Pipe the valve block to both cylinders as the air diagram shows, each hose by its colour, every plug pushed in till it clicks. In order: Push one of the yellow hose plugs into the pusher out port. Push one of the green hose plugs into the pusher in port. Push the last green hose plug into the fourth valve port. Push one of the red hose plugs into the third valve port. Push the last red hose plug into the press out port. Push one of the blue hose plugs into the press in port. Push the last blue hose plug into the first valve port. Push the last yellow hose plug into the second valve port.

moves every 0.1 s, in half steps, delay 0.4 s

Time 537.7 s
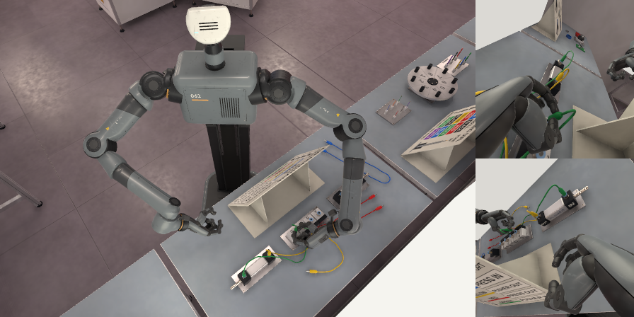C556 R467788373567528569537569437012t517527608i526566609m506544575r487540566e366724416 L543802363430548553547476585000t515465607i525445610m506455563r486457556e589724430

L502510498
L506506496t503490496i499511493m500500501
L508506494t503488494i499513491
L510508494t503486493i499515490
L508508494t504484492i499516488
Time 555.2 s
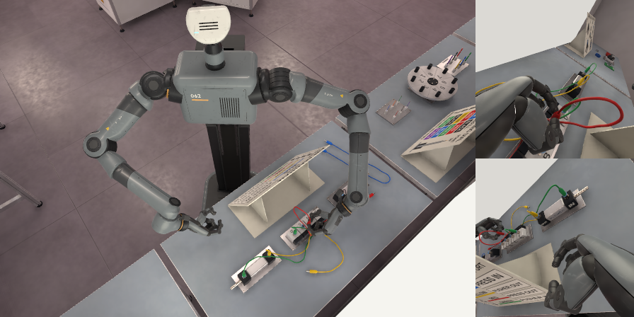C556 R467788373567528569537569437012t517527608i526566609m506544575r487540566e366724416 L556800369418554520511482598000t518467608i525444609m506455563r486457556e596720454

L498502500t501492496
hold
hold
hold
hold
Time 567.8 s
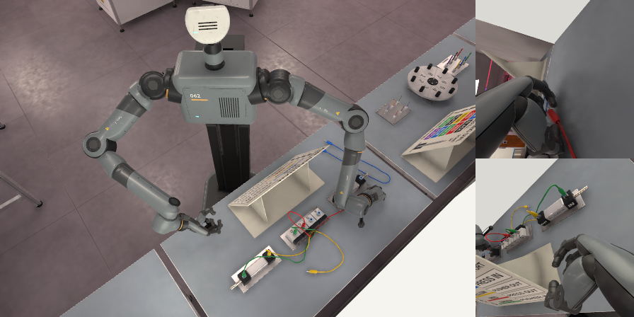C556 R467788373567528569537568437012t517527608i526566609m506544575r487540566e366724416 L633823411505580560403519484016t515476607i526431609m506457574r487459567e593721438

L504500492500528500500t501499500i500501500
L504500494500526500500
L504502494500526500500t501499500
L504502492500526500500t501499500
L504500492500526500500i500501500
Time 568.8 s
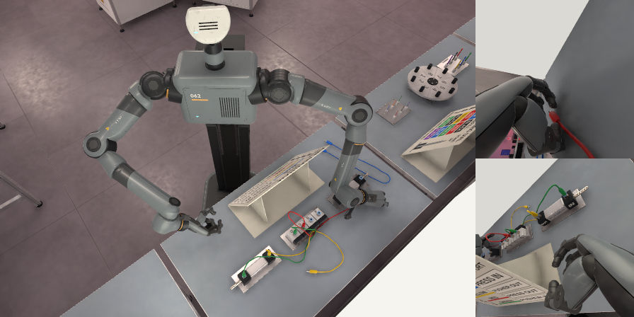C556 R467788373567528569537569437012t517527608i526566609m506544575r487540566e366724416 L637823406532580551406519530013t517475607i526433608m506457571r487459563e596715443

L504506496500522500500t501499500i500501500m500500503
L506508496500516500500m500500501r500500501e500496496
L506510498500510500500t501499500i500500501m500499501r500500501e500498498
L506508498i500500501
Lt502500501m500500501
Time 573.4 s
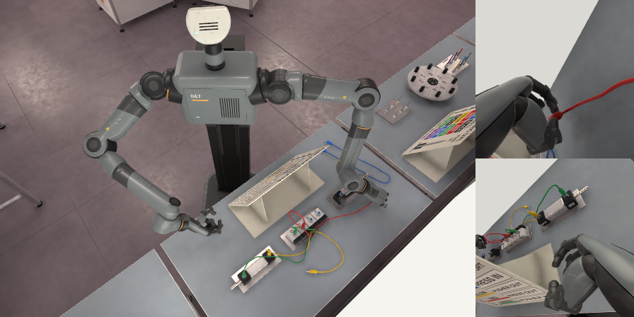C556 R467788373567528569537569437012t517527608i526566609m506544575r487540566e366724416 L636815402542584534424511564000t516466607i525445609m506454563r486457556e599699448

L480488497496516544500t505485493i499516488
L486488497496512536500t505483492i499518487
L488490499496510532500
L490492500499508528500t505484492i499517487
L492492502499506526500e503512514
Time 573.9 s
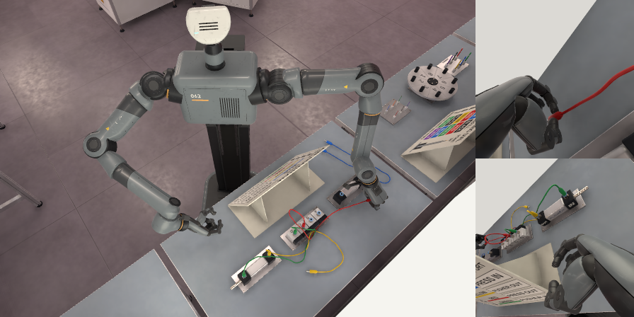C556 R467788373567528569537569437012t517527608i526566609m506544575r487540566e366724416 L628814400509596526441484579000t516466607i525445609m506454563r486457556e598687452

L490490500497508530500
L488486505494510542500t504488494i499514489m500500499
L484480499492512550500t505486493i499515488
L484478499491512554500t505484492i499517486
L482478501491512554500
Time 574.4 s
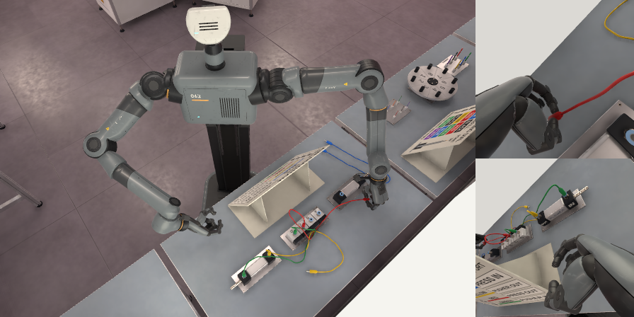C556 R467788373567528569537569437012t517527608i526566609m506544575r487540566e366724416 L623811399484596524455471584000t516466607i525445610m506454563r486457556e598685453

L482478505491512554500m500500501
L480476505491510552500
L478476505490510550500
L478480505490508544500
L476486507492506536500
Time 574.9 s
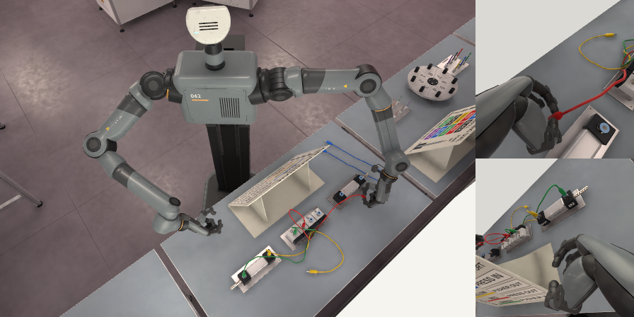C556 R467788373567528569537569437012t517527608i526566609m506544575r487540566e366724416 L618805399447582522480462590000t516466607i525445609m506454563r486457556e600695457

L476494507495506528500
L478506505497504516500t506485493i499516487
L482512503t505488495i499514489m500500499
L492508504500500502500t504493498i499510493
L498504502t504494498i499509493
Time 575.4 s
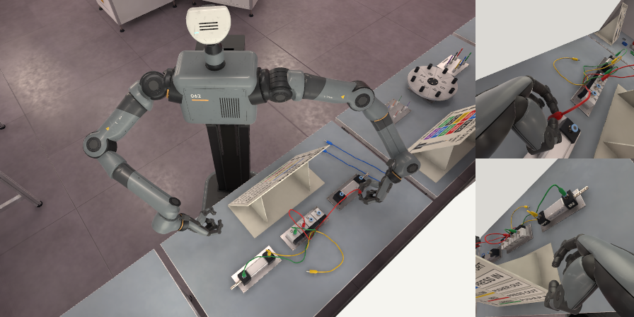C556 R467788373567528569537569437012t517527608i526566609m506544575r487540566e366724416 L611799401418554522504468595000t516466607i525445609m506454564r486457556e598715456

hold
hold
hold
L488500503500502504500
L476502507500506508500
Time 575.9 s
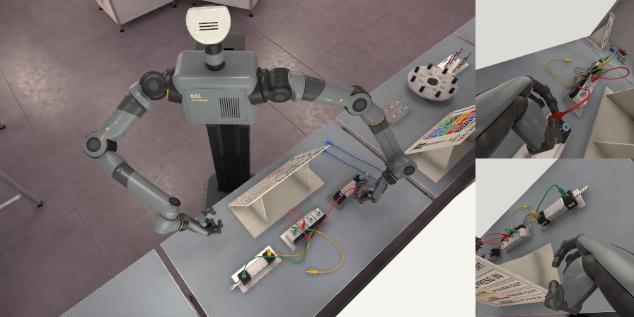C556 R467788373567528569537569437012t517527608i526566609m506544575r487540566e366724416 L608800402416550522507469595000t516466607i525445609m506454563r486457556e597717456

L466504508498508510500
L462504508497510512500
L463504510499510512500
L468504508499508512500
L478502505498506508500
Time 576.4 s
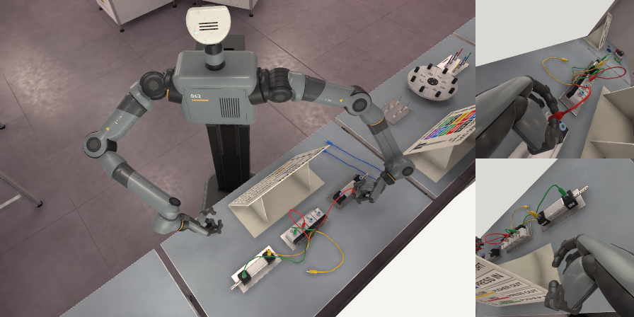C556 R467788373567528569537569437012t517527608i526566609m506544575r487540566e366724416 L606801403415547524510469595000t517467607i525445609m506454563r486457556e597717456

L486504503498504504500
hold
hold
hold
L500504498500500502500
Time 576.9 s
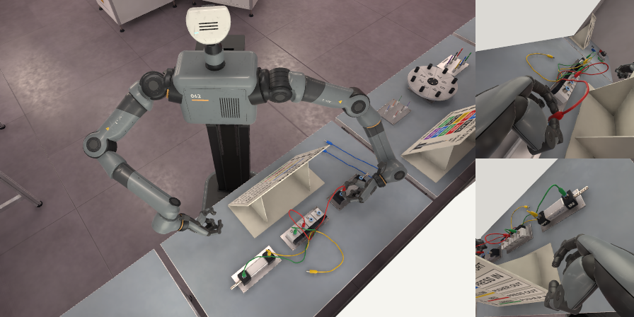C556 R467788373567528569537569437012t517527608i526566609m506544575r487540566e366724416 L597801405413539530520472594000t517467607i525445609m506454563r486457556e597719456

L500510498498500504500
L500514500
L500514500
L502510500
L504506498
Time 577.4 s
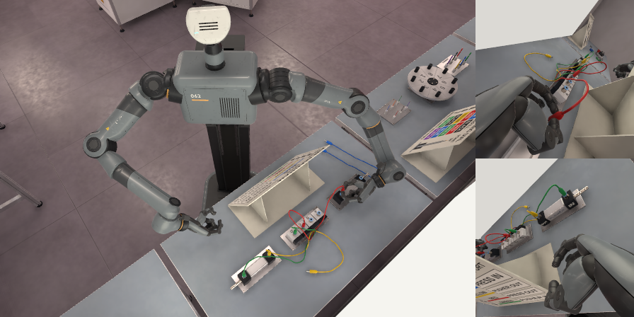C556 R467788373567528569537569437012t517527608i526566609m506544575r487540566e366724416 L596802405413538530521473594000t517467607i525445609m506454563r486457556e596721456

L506504498t502490496i499511492m500501501
L508506498t502488495i499512491
Lt503486494i499514490
Lt503484493i499515489
L500502500t504482491i499517487
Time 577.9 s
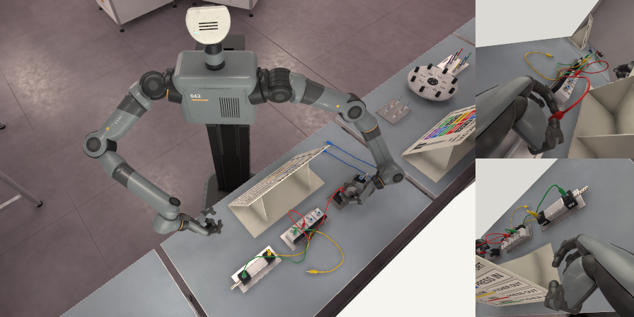C556 R467788373567528569537569437012t517527608i526566609m506544575r487540566e366724416 L597805405412538530521474594001t518467608i525445609m506454563r486457556e595725454

L498500500t504481490
L498500500
Lt504483492i499516488
Lt503486494i499514490m500499499
Lt504484493i499515489
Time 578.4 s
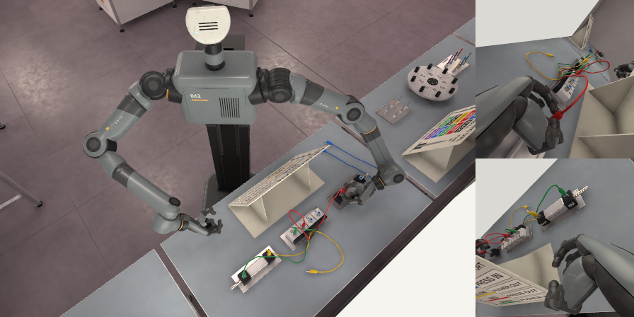C556 R467788373567528569537569437012t517527608i526566609m506544575r487540566e366724416 L597805405412537530521474594000t517467608i525445609m506455564r486457556e594727454

L500500500498500496500t503485493i499514489
L500498500493500484500t503490496i499510493m500500499r500499499
L500498500487500473500t502492497i499509494
L502498500491500482500t502490496i499510493
Lt503488494i499512491m500500501r500500501
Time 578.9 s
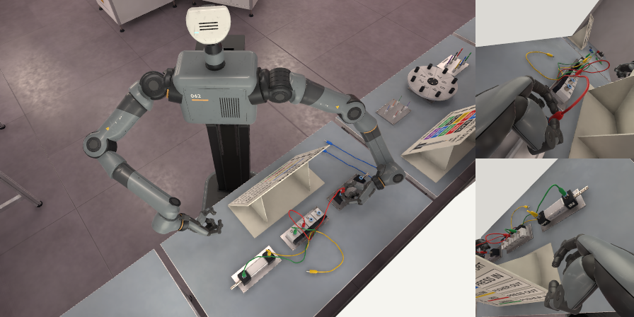C556 R467788373567528569537569437012t517527608i526566609m506544575r487540566e366724416 L597805405412538530521474594001t517467608i525445609m506455563r486457556e595725454

L502502498504500508500t503489495i499511492
L502502498507500518500t502492497i499509494
L500508498505500514500t502490496i499510493
L500514500t503488495i499512491
L498518502t503485493i499513490r500501500
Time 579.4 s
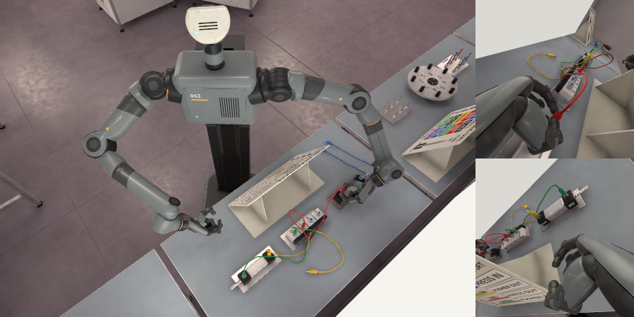C556 R467788373567528569537568437012t517527608i526566609m506544575r487540566e366724416 L597805405418551527518477596001t517467608i525445609m506455562r486456555e597717458

L498522502t502483492i499515489
Lt502481491i499516488
L500514500i499517487
Lt503481490
hold
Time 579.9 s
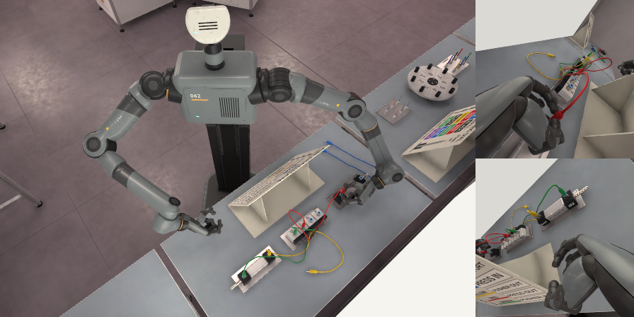C556 R467788373567528569537568437012t517527608i526566609m506544575r487540566e366724416 L597806404414543529520476595001t518468608i525445609m506455563r486457556e595725455

hold
L500512500
L500514500
hold
Lt502480490i499516489
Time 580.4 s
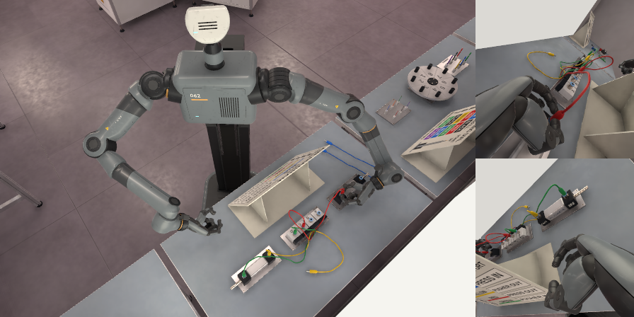C556 R466788373567528569537568437012t517527608i526566609m506544575r487540566e366724416 L597808405414543529520476595001t518468608i525445608m506455563r486457556e594727454

hold
hold
L500506500
L500496500
hold
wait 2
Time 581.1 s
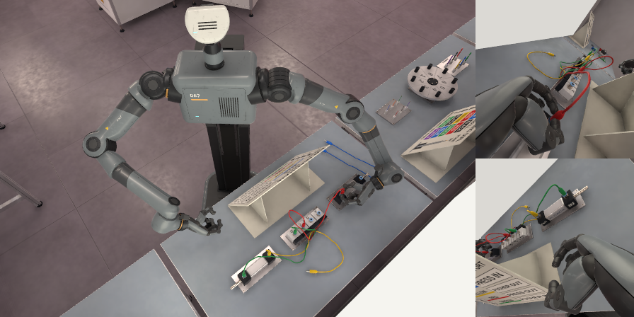C556 R466788374567528569537568437012t517527608i526566609m506544575r487540566e366724416 L597808405414543529520476595001t518468608i525446608m506455563r486457556e594727454

L498498498
hold
hold
Lt504486493i499513491
Lt501495498i499505497
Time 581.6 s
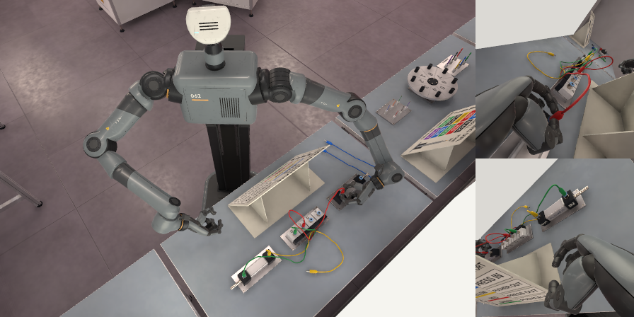C556 R467788373567528569537569437012t517527608i526566609m506544575r487540566e366724416 L597807405414543529520475595000t516467608i525445609m506455563r486457556e595725455

Lt500501500i500499500
L500500500t500502500
Lt500502500i500497500
L498500500t500502500i500497500
Lt500505500i501493500m500501502r500501502
Lt501509501i501491500m500501506r500501505
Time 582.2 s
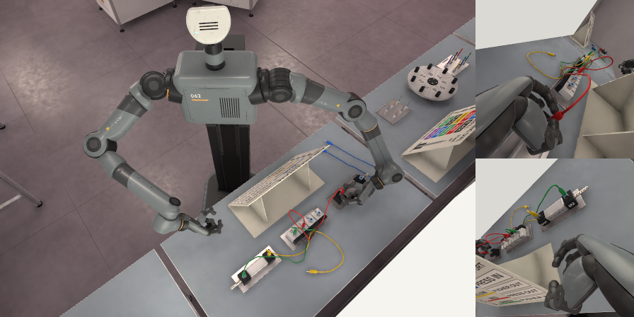C556 R467788373567528569537569437012t517527608i526566609m506544575r487540566e366724416 L597807405414543529520476595002t516468608i525445609m506455563r486457556e595725455

Lt502507500m500502507r500502506
Lt501501500m500501507r500502506
Lt500497499m500500506r500501505
L500500502t500497500r500500504
hold
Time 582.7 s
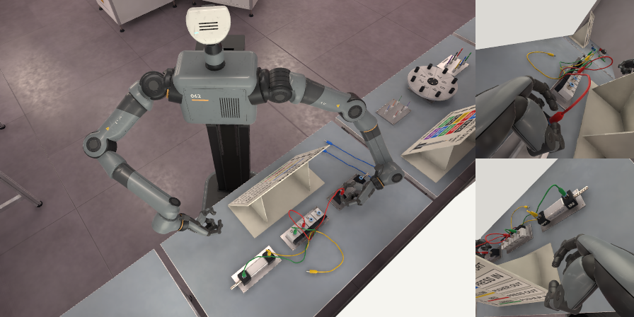C556 R467788373567528569537569437012t517527608i526566609m506544575r487540566e366724416 L597807404414543529520476595013t516475608i525436609m506456567r487458560e595725455

Lm500500501
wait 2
L520490499t500501500i500499500
L540480502
L547466514494506498500
L545456530488516495500
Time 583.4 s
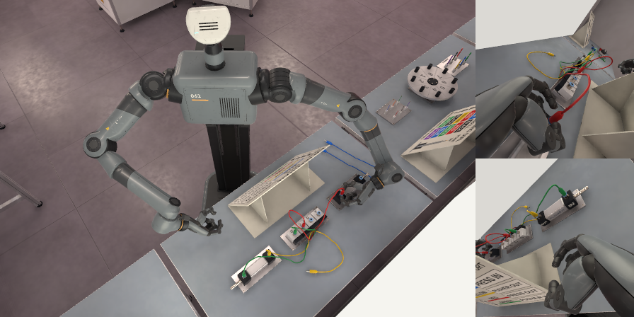C556 R467788373567528569537569437012t517527608i526566609m506544575r487540566e366724416 L597807405414543529520476595012t517474608i526434609m506456574r487460566e595725455

L530456538480528491500
L510466541473538489500
L500472542467542488500
L496478540467544488500
L494482538466544490500
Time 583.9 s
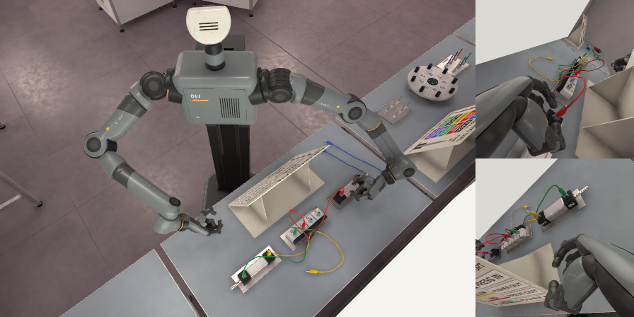C556 R467788373567528569537569437012t517527608i526566609m506544575r487540566e366724416 L607799409418547533527481594013t517474608i526433609m506456575r487460566e595725454

L494486538466544494500
L492488538466544496500
L492490540466544496500
L492492540466544498500
L490492540468544502500
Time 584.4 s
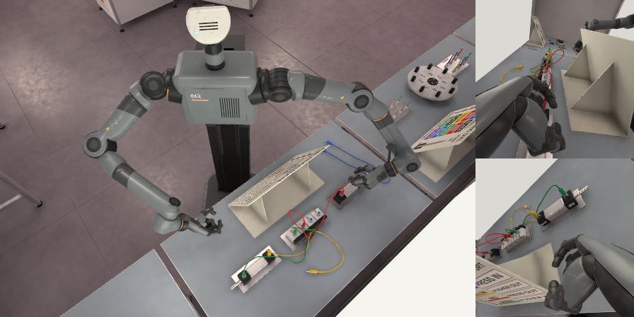C556 R467788373567528569537569437012t517527608i526566609m506544575r487540566e366724416 L608794420440567543561504579013t517474608i526433609m506456575r487460566e598713457

L490494540468544502500
L490496540466544504500
L490498540468544506500
L492500540468544508500
L492500540468544508500
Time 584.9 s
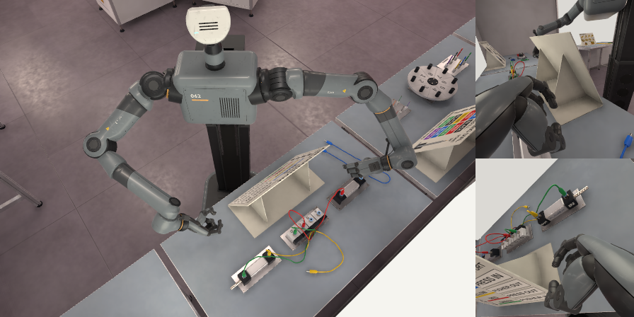C556 R467788373567528569537569437012t517527608i526566609m506544575r487540566e366724416 L606792431459582540587523543013t517474608i526433609m506456575r487460566e600704459

L492502542469542511500
L492504542469544513500
L492504542469544515500
L492506542471544517500
L492508544471544517500
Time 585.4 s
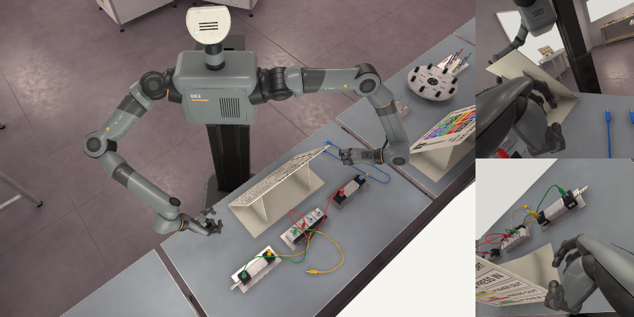C556 R467788373567528569537569437012t517527608i526566609m506544575r487540566e366724416 L604792441468591527594535495013t517474608i526433609m506456575r487460566e600695459

L494510544473544519500
L494510544473544521500
L494512544475544523500
L494514546475544523500
L494518546477544523500
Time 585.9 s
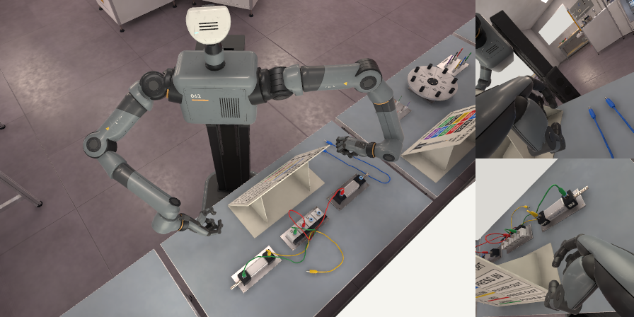C556 R467788373567528569537569437012t517527608i526566609m506544575r487540566e366724416 L602794452463592516576539449013t517474608i526433609m506456575r487460566e599690459

L494520544479544525500
L494522546481544527500
L494524548483542529500
L494528546485540527500
L494530544487538527500
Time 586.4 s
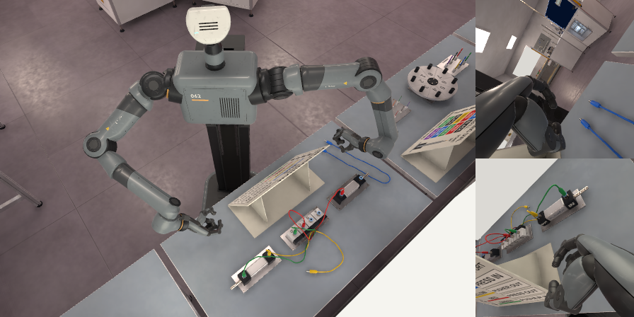C556 R467788373567528569537569437012t517527608i526566609m506544575r487540566e366724416 L600798465449585513539535415013t517474608i526433609m506456575r487460566e599689459

L496530540491530524500
L496530536493524518500
L497528528496516510500
L497522518498508504500
L500514510500502502500
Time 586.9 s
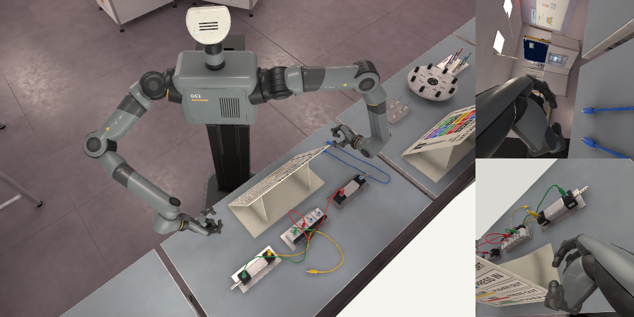C556 R467788373567528569537569437012t517527608i526566609m506544575r487540566e366724416 L598805477434572522496526403013t517474608i526433609m506456575r487460566e600695463

hold
hold
hold
L500510500500506498500
L500520500500512498500
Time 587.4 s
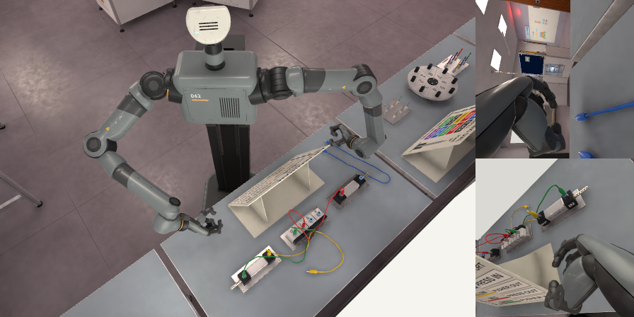C556 R467788373567528569537569437012t517527608i526566609m506544575r487540566e366724416 L597811483431568527484522404013t517474608i526433609m506456575r487460566e599701465

L500524498500518500500
L502522498500522500500
L502524500500524498500
L500526500498522498500
L498528500498514500500
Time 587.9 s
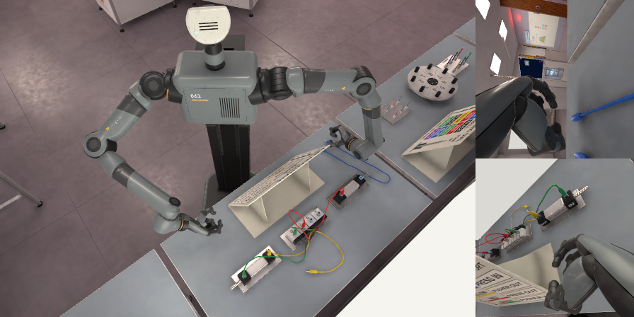C556 R467788373567528569537569437012t517527608i526566609m506544575r487540566e366724416 L597814483434568531479523405013t517474608i526433609m506456575r487460566e599703465

L500528500500506500500
L500522500
L500514500
L500508500
Lt502501500
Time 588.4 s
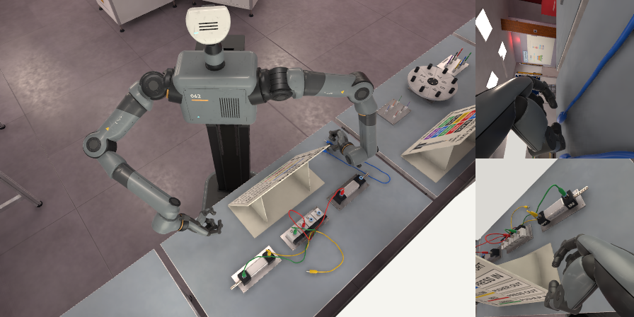C556 R467788373567528569537569437012t517527608i526566609m506544575r487540566e366724416 L598821483440568541463522410013t517474608i526433609m506456575r487460566e599709464

hold
Lt503501501
Lt503498501i500503499
Lt502496501i499505500
hold
Li499505500
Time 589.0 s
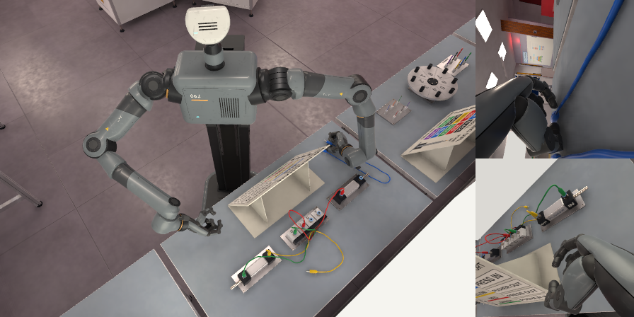C556 R467788373567528569537569437012t517527608i526566609m506544575r487540566e366724416 L598823483440569542463522410013t515474607i526433609m506456575r487460566e598712465

Lt502497500i500505500
Li500505500
Lt502497500i500505500
Lt501497500i499505500
Lt501497500i500506500
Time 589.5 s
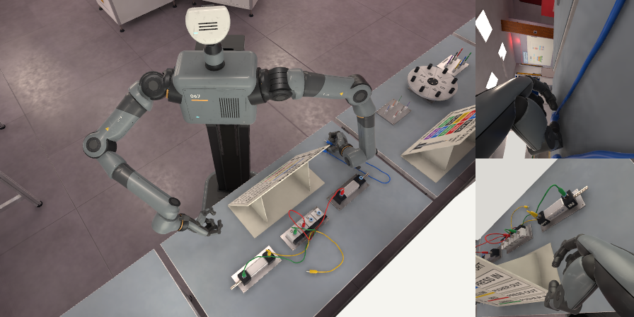C556 R467788373567528569537569437012t517527608i526566609m506544575r487540566e366724416 L598823483440569542463522410007t516471608i525438609m506456575r487460566e598712464

Lt500497500
Lt500496500i499506499
Lt501500499i500502498
Lt501498498i500504497m500500498r500500498
Lm500500497r500500497
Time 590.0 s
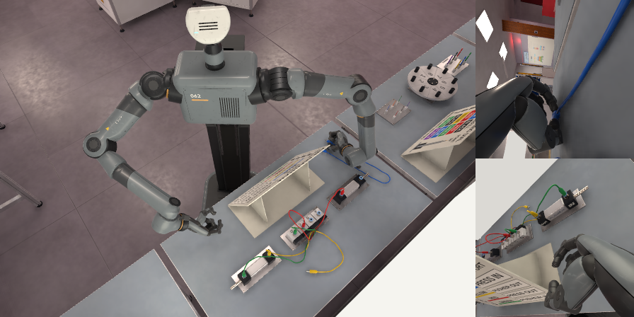C556 R467788373567528569537569437012t517527608i526566609m506544575r487540566e366724416 L598823484441569542463523410002t517467608i525441610m506456575r487460566e598712465

Lm500500497
L498498496m500500497r500500497
L498492494m500500497r500500497
L498484498i500504499m500500497
L498478500t500499500i500502500m500500497r500499498
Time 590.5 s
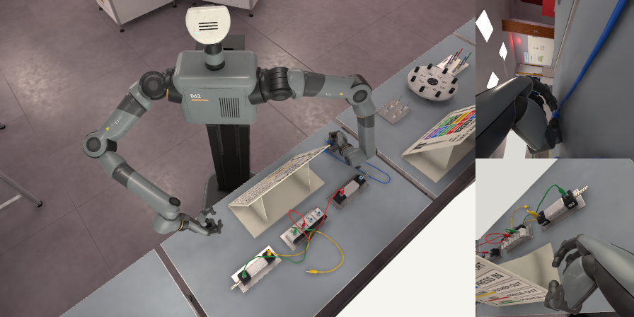C556 R467788373567528569537569437012t517527608i526566609m506544575r487540566e366724416 L598823484441569542463523410001t517466607i525442608m506456572r487460564e598712465

L498476502
L500476500m500499500r500499500
L500486500t500498500i500503499m500500501
hold
hold
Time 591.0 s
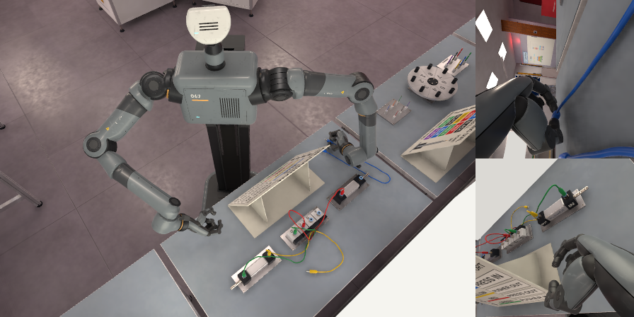C556 R467788373567528569537569437012t517527608i526566609m506544575r487540566e366724416 L598820483440569542462522410001t517467607i525443609m506456568r487459560e599709464

hold
hold
hold
L496478498t501495498i500505498
L492452496502500498500t501492497i499507496m500500499r500500499
L493430490506498490500t501491496i499508495m500500497r500500498
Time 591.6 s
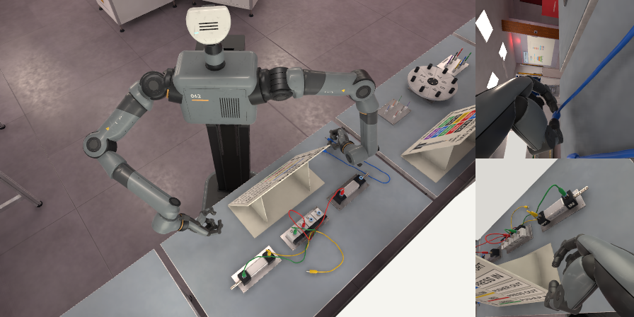C556 R467788373567528569537569437012t517527608i526566609m506544575r487540566e366724416 L598817483440569542463522410001t517467608i525443609m506456568r487458561e599706464

L491420482513496481500t502491496i499509494r500499497
L493420474520490469500t502489495i499511493m500500497
L498430468524486459500t503487494i499513492m500499498r500499498
L502444468524482453500t503485493i499514491
L503458470522480453500t504484492i499516489m500499499
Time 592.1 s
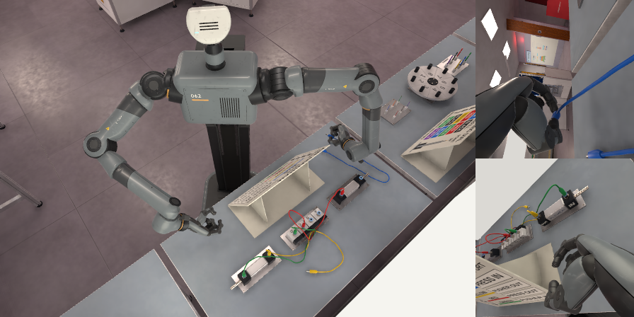C556 R467788373567528569537569437012t517527608i526566609m506544575r487540566e366724416 L597806482444570543465527410000t516466607i525443609m506456566r487458559e600697461

L505468472520478453500t505482490i499518487
L507474472518476451500
L509478472516476451500t505481490i498519487
L507482474514474453500
L507486476512472455500
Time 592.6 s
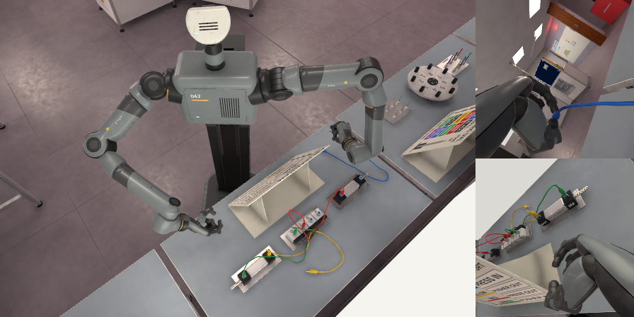C556 R467788373567528569537569437012t517527608i526566609m506544575r487540566e366724416 L597790474467579552495553416000t515465607i525443610m506455564r486457557e598685455

L509490476512470455500t506483491i499517487
L511492477512468455500t507482490i499519486
L511494477510468454500
L511494477510466456500
L513496479510464456500
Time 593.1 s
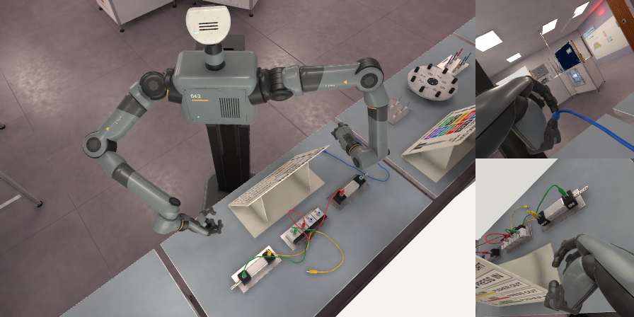C556 R467788373567528569537569437012t517527608i526566609m506544575r487540566e366724416 L600785467490581558540557428000t514465607i525444610m506455564r486457557e598685454

L513498479510464458500t507483491i499517487
L513498479510462460500t507482490i499519486
L515498479510460460500
L515500479508460462500t506483491i499517487
L515502479508458464500t507481490i499519486
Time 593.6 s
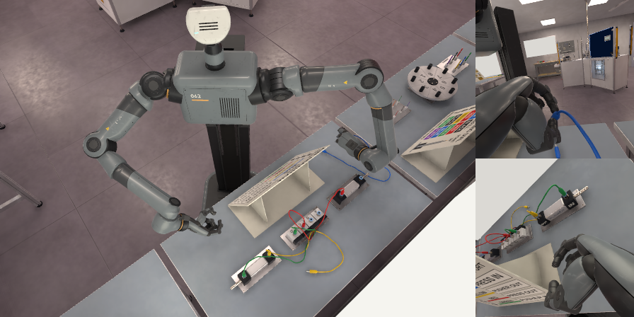C556 R467788373567528569537569437012t517527608i526566609m506544575r487540566e366724416 L604784461503576565580538453000t514465607i525444610m506455564r486457557e598686455

L517502481508456466500
L517502481508454468500
L519502479507454470500t507483491i499518487
L519504479507452472500t507482490i499519485
L519504481505450474500
